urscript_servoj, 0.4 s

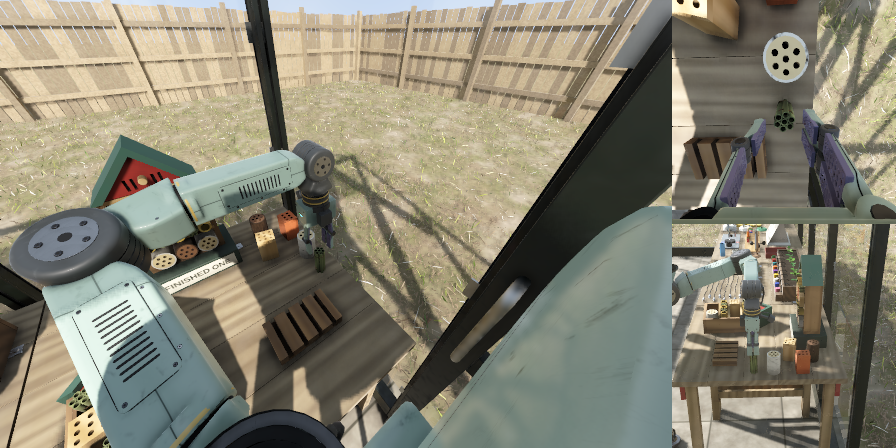R joints -20 106 84 107 73 91 -87, 608 -273 115, 1 0 -100, -2 -100 0, 47. Torso joints 584. Base. Camera 224 -50 563, 61 -45 -65, -59 -80 0
servoj([-0.3506, 1.8549, 1.4681, 1.8756, 1.2771, 1.5825, -1.5199])
rq_move(156)
set_torso([0.584])
set_base([0.000, 0.000, 0.0000])

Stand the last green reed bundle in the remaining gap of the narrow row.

servoj([-0.3482, 1.8269, 1.5109, 1.8951, 1.3155, 1.5463, -1.5302])
rq_move(199)
